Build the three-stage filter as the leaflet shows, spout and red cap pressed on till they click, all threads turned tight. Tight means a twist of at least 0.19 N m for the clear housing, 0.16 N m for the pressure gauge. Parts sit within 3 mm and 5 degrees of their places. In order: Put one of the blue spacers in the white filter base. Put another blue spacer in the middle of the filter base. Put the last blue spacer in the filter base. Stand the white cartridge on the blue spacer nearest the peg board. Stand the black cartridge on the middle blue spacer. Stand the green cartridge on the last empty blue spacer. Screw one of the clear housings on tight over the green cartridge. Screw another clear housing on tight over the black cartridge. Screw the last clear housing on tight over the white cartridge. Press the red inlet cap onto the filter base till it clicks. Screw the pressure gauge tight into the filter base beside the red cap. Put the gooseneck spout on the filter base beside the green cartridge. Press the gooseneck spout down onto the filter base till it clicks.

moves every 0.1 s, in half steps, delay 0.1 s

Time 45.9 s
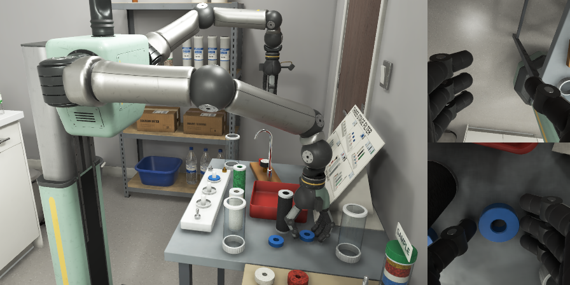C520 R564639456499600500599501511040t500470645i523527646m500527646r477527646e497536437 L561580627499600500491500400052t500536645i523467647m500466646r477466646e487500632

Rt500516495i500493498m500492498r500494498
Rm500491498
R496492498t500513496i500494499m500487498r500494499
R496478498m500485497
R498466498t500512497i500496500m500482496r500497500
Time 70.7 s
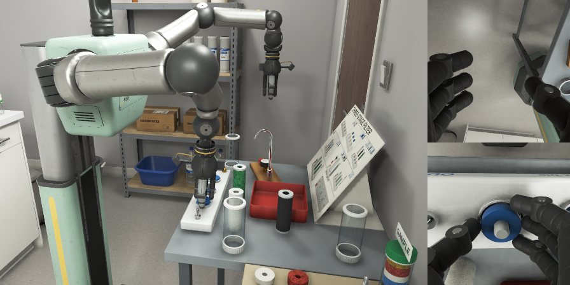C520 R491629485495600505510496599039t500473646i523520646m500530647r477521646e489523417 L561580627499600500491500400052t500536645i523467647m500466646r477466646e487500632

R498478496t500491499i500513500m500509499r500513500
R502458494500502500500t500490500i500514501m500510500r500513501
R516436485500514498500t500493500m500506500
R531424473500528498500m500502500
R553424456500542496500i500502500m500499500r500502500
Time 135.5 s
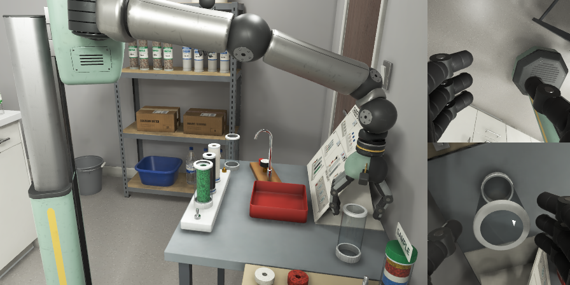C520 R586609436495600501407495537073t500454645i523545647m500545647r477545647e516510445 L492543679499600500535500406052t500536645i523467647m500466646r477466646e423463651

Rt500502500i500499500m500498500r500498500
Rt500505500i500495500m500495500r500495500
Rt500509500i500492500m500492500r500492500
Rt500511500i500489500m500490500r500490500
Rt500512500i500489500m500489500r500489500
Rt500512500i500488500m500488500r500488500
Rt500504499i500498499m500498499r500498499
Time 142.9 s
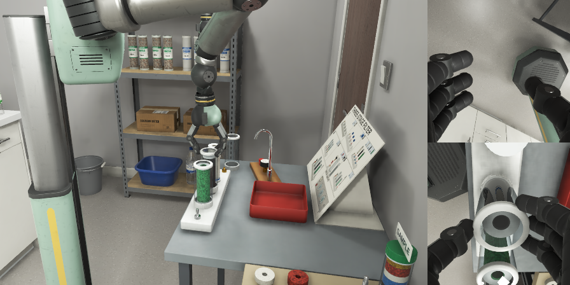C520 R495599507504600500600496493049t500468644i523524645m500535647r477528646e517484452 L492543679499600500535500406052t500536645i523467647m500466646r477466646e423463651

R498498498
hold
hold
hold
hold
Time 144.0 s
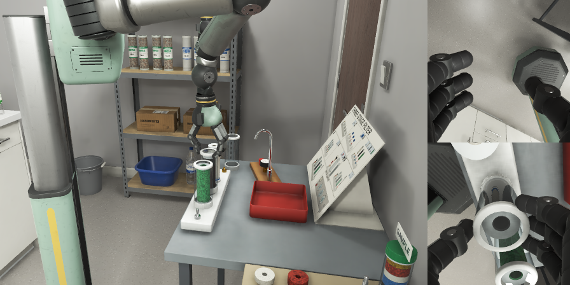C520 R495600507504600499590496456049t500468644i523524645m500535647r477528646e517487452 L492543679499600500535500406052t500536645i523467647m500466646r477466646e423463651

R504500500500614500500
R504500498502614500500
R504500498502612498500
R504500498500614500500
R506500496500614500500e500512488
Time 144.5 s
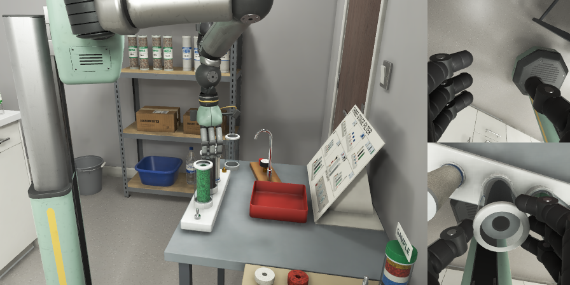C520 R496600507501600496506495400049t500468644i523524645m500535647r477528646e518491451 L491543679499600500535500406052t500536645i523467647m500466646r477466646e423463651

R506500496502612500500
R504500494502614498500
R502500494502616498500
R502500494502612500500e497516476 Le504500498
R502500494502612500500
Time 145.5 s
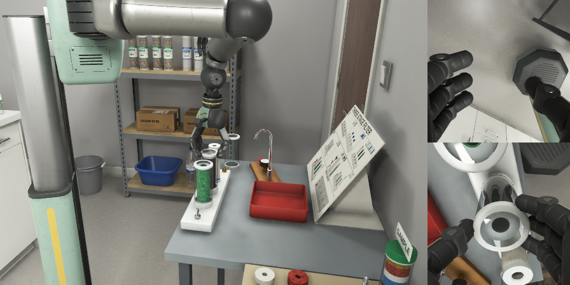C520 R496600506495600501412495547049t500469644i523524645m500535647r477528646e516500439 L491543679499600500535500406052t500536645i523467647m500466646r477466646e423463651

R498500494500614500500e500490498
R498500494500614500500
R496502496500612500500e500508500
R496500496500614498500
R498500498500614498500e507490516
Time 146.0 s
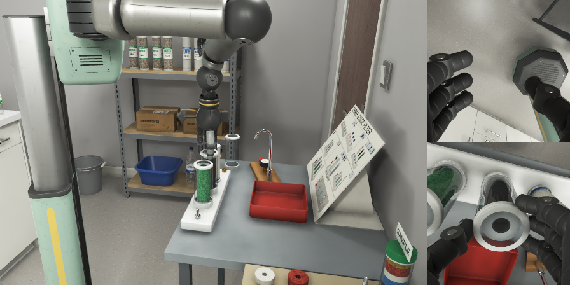C520 R495600506499600505498495600049t500469644i523524645m500535647r477528646e515501437 L492543679499600500535500406052t500536645i523467647m500466646r477466646e423463651

R498500498502610500500e505482518
R498500498502594500500
R500500498500574500500
R500500496500540500500
R500500496500512498500
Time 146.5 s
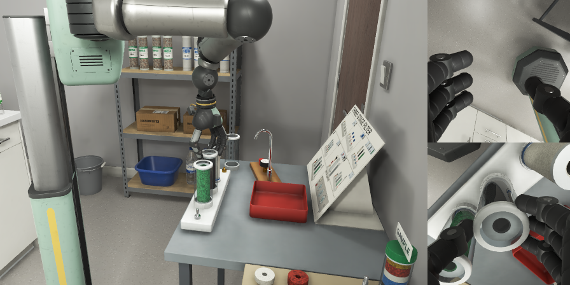C520 R494600507502600503578496562049t500468644i523524645m500535647r477528646e516500441 L492543679499600500535500406052t500536645i523467647m500466646r477466646e423463651

R500500494500502498500
hold
R498498498
hold
hold
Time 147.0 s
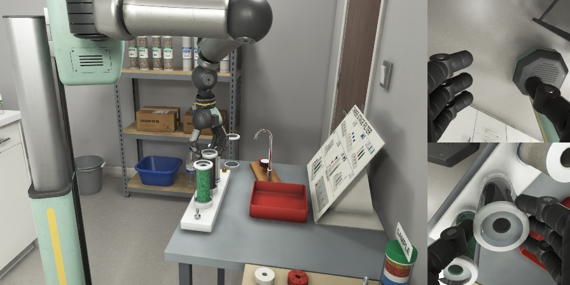C520 R494600507503600503582496557049t500468644i523524645m500535647r477528646e516501441 L492543679499600500535500406052t500536645i523467647m500466646r477466646e423463651

hold
R500500496t500521495i500493498m500481496r500489498
R500500494t500509498i500497499m500492499r500495499
Rt500500499i500501500m500501500r500501500
R500498494500494500500t500499500
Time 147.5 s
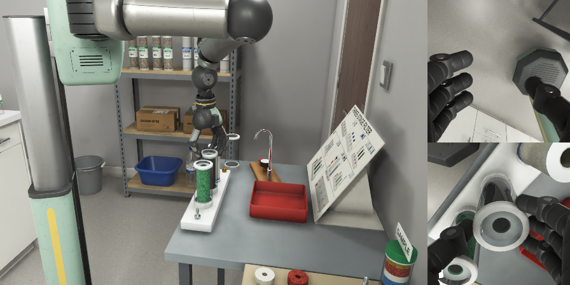C520 R494600507503600503582496557050t500468645i523525645m500536647r477529646e516501441 L491543679499600500535500406052t500536645i523467647m500466646r477466646e423463651

R500486494500474500500i500501500r500501500
R500472496500448500500t500499500m500501500r500501500
R500476498500422500500t500499500i500501500m500502500r500502500
R500490498500404500500t500495500i500507500m500505500r500507500e498484498
R500496500500398500500t500493500i500512501m500507500r500509500e500482498
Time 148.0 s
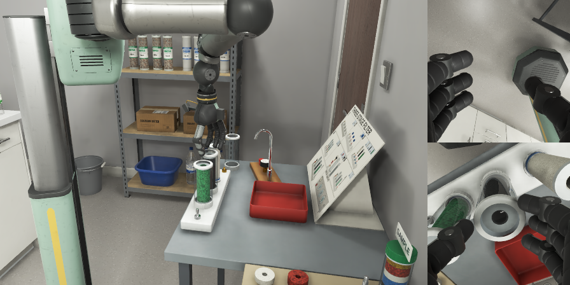C520 R495596506501600504548496588055t500465645i523527646m500538647r477531646e516498439 L492543679499600500535500406052t500536645i523467647m500466646r477466646e423463651

R500498500500394498500i500511501m500504500
R500500498500392498500
R500502498498392500500m500499500
R502498500498394500500i500502500m500498500e502484514
R500498500500394500500m500497500
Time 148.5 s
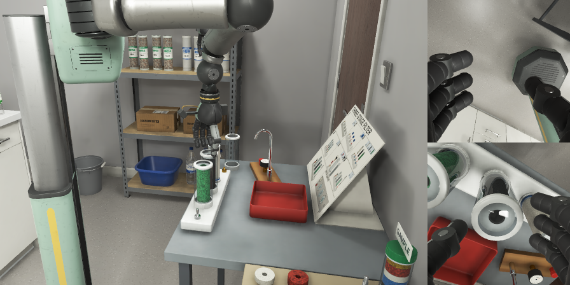C520 R495596507497600503452496588065t500459645i523539647m500543647r477539646e516495440 L492543679499600500535500406052t500536645i523467647m500466646r477466646e423462651

R498498498500392500500
R500498498500392498500e503482518
R500500498500392498500r500501501
R500498500500392500500
R500498500500392500500
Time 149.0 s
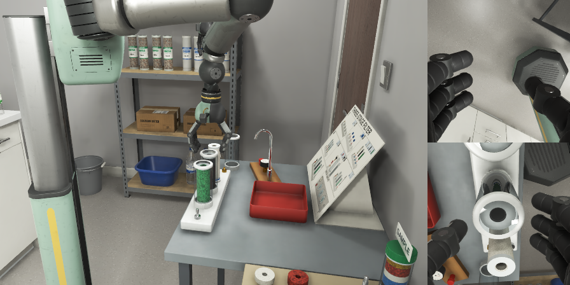C520 R495596507496600500400496506063t500459645i523540647m500540647r477540647e517490444 L492543679499600500535500406052t500536645i523467647m500466646r477466646e423463651

R500500500500394498500e501480526
R498500498500394498500
R500498498498394500500
R500502500500394500500
R500506500500396500500e501488520
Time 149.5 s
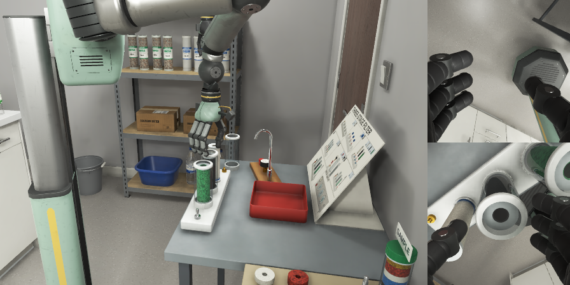C520 R496596507498600496441496419063t500459645i523540647m500540647r477540647e517486450 L492543679499600500535500406052t500536645i523467647m500466646r477466646e423463651

R498516498500410500500
R498524498500432498500
R498518496500462500500
hold
hold
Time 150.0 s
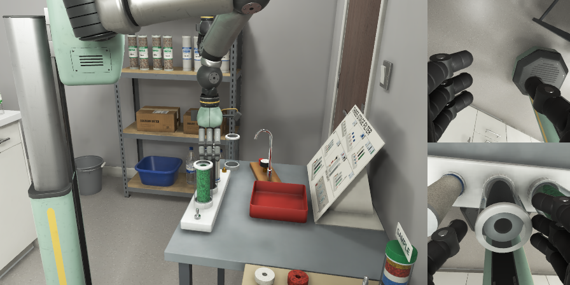C520 R496601508500600496499496400063t500459645i523540647m500540647r477540647e517486454 L492543679499600500535500406052t500536645i523467647m500466646r477466646e423463651

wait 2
Rt500502500i500498500m500498500r500498500
R500500496t500505500i500495500m500495500r500495500
Rt500509501i500491500m500492500r500492500
R498498496t500511500i500489500m500489500r500490500
Rt500507500i500493500m500499500
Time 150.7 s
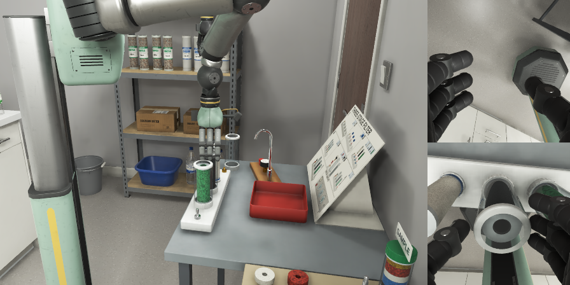C520 R496601507500600496499496400056t500463645i523535647m500537647r477536647e517486453 L492543679499600500535500406052t500536645i523467647m500466646r477466646e423463651

Rt500505499i500499499m500497499r500498499
Rt500515496i500496499m500490498r500495498
R498500498500506500500t500524492i500491498m500484497r500489497
R500498496500528500500i500491498m500484497
R500498494502554500500t500526491i500490497m500478495r500484496
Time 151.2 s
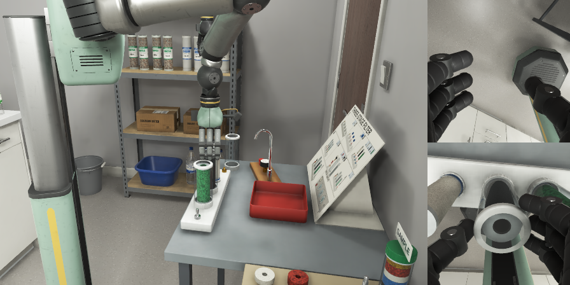C520 R496601507500600496494496400049t500469644i523525646m500536647r477531646e517486453 L492543679499600500535500406052t500536645i523467647m500466646r477466646e423463651

R500498494502580498500i500491498e500512488
R502498492500600500500i500492498
R502498492502606500500r500485497e499512476
R500498492502610500500
R500498492500608500500
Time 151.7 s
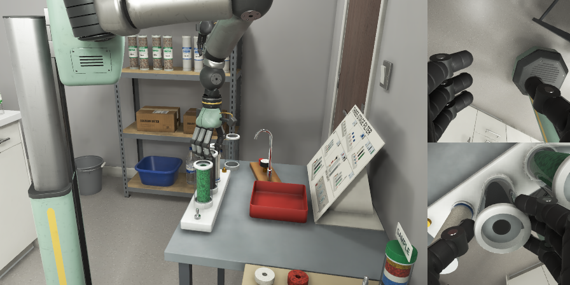C520 R497601506497600497429496430049t500469644i523524645m500536647r477530646e517489449 L492543679499600500535500406052t500536645i523467647m500466646r477466646e423463651

R500498492500610500500
R500498494502610498500e497514478
R498498494502610498500
R498498494500610500500
R498498494500608500500e497514484 Le510500498
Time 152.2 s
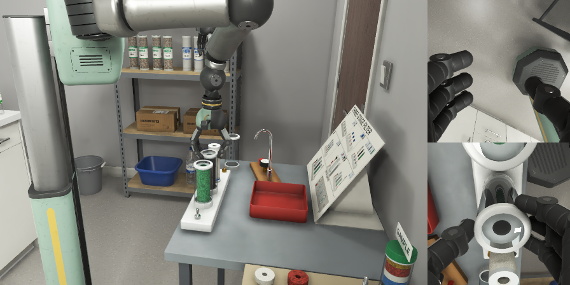C520 R496601505496600501403496525049t500470644i523524645m500536647r477530646e516494442 L491543679499600500535500406052t500536645i523467647m500466646r477466646e423463651

R498498494500610498500
R496500496502608498500
R496500496502610500500e500512492
R498498496500608500500
R498500496500596500500
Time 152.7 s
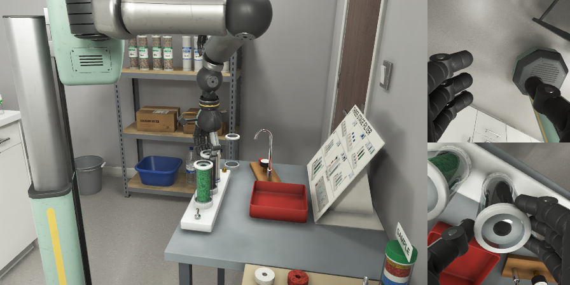C520 R495601505498600504471496596049t500470644i523524645m500536647r477530646e516499438 L491543679499600500535500406052t500536645i523467647m500466646r477466646e423463651

R496500496500584500500
R498498496500560498500
R500500496500540498500
R500500496500532500500e502498504
R500500494500532500500
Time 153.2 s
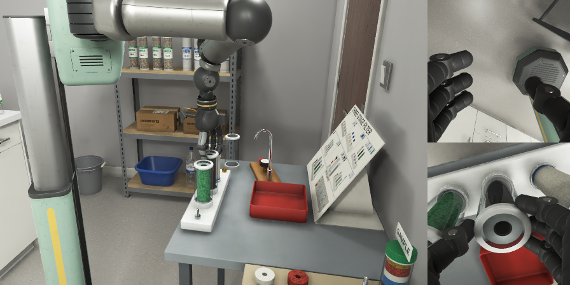C520 R494601506501600504537496593049t500470644i523524645m500536647r477530646e516501439 L492543679499600500535500406052t500536645i523467647m500466646r477466646e423463651

R500500494500530500500
R500500494500528498500
R500500494500518498500
hold
hold
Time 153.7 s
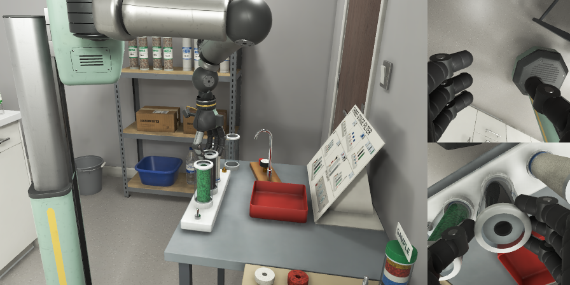C520 R494601506502600503558496581049t500470644i523524645m500536647r477530646e516502440 L492543679499600500535500406052t500536645i523467647m500466646r477466646e423463651

hold
R498500496500500500500
hold
R500498496
hold
R498500498500500500500
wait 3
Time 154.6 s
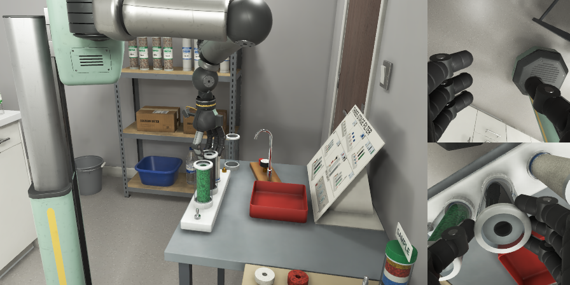C520 R494601506502600503558496582049t500470644i523524645m500536647r477530646e516502440 L492543679499600500535500406052t500536645i523467647m500466646r477466646e423463651

R500498494t500518495i500495499m500484497r500489498
R502498492t500505499i500498500m500495500r500497500
R504498492500502498500t500499500i500501500m500501500r500501500
hold
R502500494t500499500i500501500
R502496494500500500500m500500499r500501500
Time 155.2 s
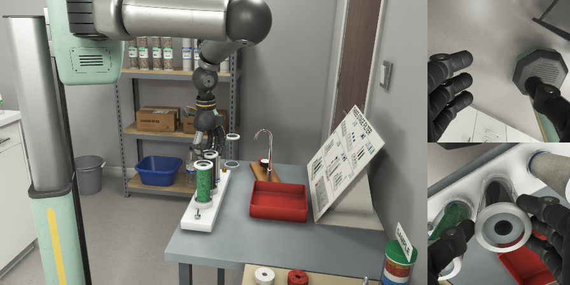C520 R494601506502600504558496581053t500468644i523526646m500538647r477532647e516502440 L491543679499600500535500406052t500536645i523467647m500466646r477466646e423463651

R502482496500494500500t500497500i500503500m500503500r500503500e502474504
R502468500500484500500t500492500i500510500m500507500r500507500e502450512
R507464520500462500500t500488500i500517500m500509500r500509500e505450522
R513468546500442500500t500488500i500516500m500509500r500510500
R522480571498420500500i500510500m500505500
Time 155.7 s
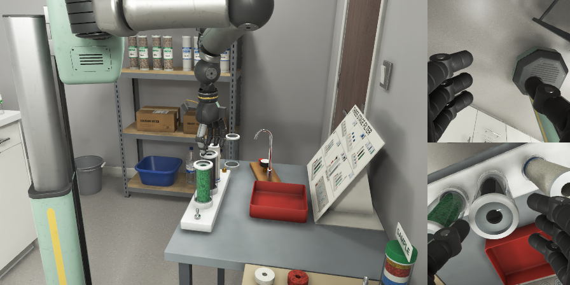C520 R496595509501600504540496591068t500459645i523539646m500546647r477540647e516494442 L492543679499600500535500406052t500536645i523467647m500466646r477466646e423462651

R529490591498404500500m500501500
R533498601500398500500m500499500e503486594
R535502605500394500500m500498500e497484602
R535506603500394500500m500497500e491492604
R533506603502396500500m500497500e483500609
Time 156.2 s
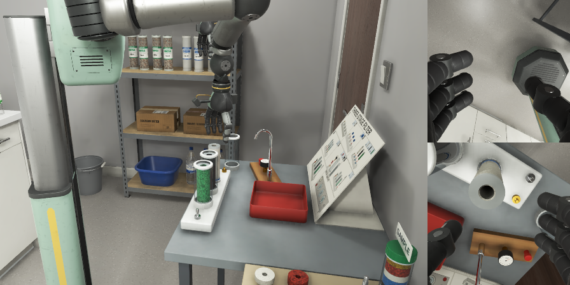C520 R505594535497600502452497588076t500453645i523545646m500548647r477545647e518489465 L492543679499600500535500406052t500536645i523467647m500466646r477466646e423463651

R533508605502394500500
R533510601500396500500
R533514599500396498500
R531516591502402498500
R522518565502424498500
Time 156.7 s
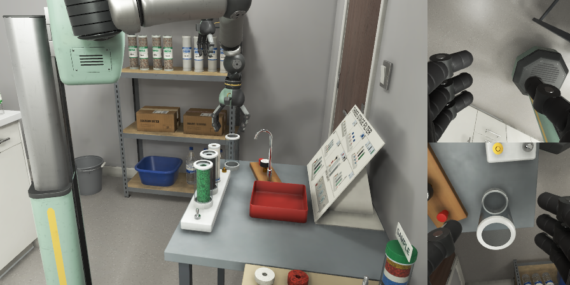C520 R515598563495600499401495509074t500453645i523545646m500545647r477545647e510489496 L492543679499600500535500406052t500536645i523467647m500466646r477466646e423463651

R513518538502446498500e474530549
R504510514502470498500e487532522
Re494516508
R500498496
hold
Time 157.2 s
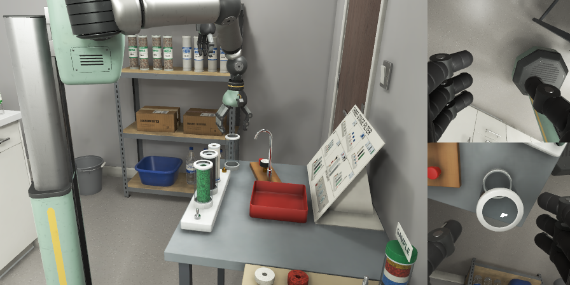C520 R518601571497600498403496475074t500453645i523545646m500545647r477545647e505493507 L492543679499600500535500406052t500536645i523467647m500466646r477466646e423462651

hold
hold
R498498496
R498498494
hold
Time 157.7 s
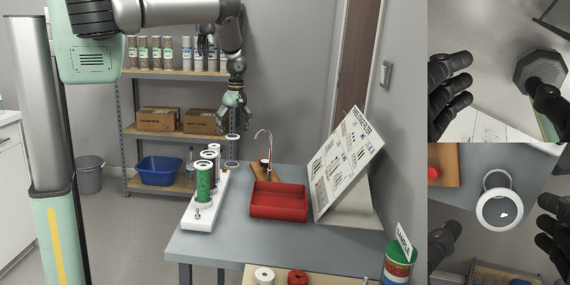C520 R518601571497600498403496475074t500453645i523545646m500545647r477545647e505493507 L492543679499600500535500406052t500536645i523467647m500466646r477466646e423462651

hold
hold
hold
R498514496500500502500
R498530494
R496536494500500502500
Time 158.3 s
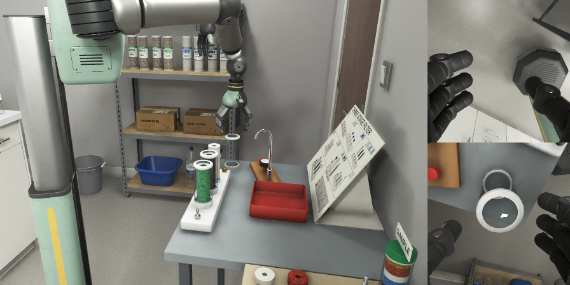C520 R518602571496600498403496475074t500453645i523545646m500545647r477545647e505494507 L492543679499600500535500406052t500536645i523467647m500466646r477466646e423462651

R498530496e496538508
R498520496e498532508
Re496514504
hold
hold
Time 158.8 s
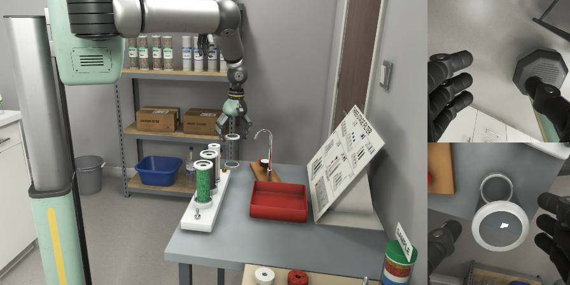C520 R518609571495600498403495475074t500453645i523545646m500545647r477545647e505501508 L492543679499600500535500406052t500536645i523467647m500466646r477466646e423463651

hold
hold
R500498496
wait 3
Rt500504501i500496501m500497500r500497500
Rt500507501i500492501m500493500r500493500
Rt500510500i500489500m500490500r500490500
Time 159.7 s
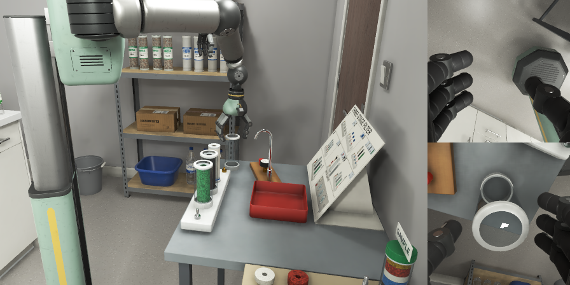C520 R518609571495600498403495475073t500454645i523545646m500545647r477544647e505500508 L492543679499600500535500406052t500536645i523467647m500466646r477466646e423463651

Rt500512500i500489500m500489500r500489500
Rt500511500i500489500m500489500r500489500
R498498496t500511500i500494500m500489500r500489500
Rt500506498i500498499m500496499r500498499
Rt500515495i500495498m500490497r500496498
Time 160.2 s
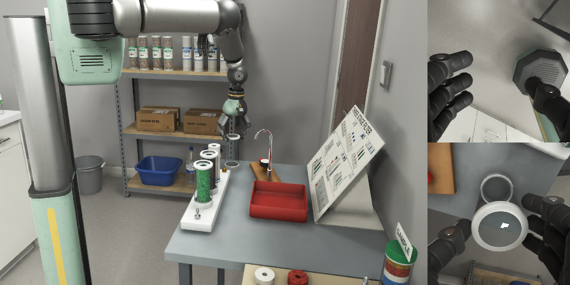C520 R518609571495600498403495475051t500466645i523530647m500535647r477529647e505500508 L492543679499600500535500406052t500536645i523467647m500466646r477466646e423463651

Rt500525492i500490497m500484496r500491497
Rm500483496r500490497
R498488496t500525492i500490498m500478495r500486497
R498472496i500490498m500477495
R498460496t500525492r500486497
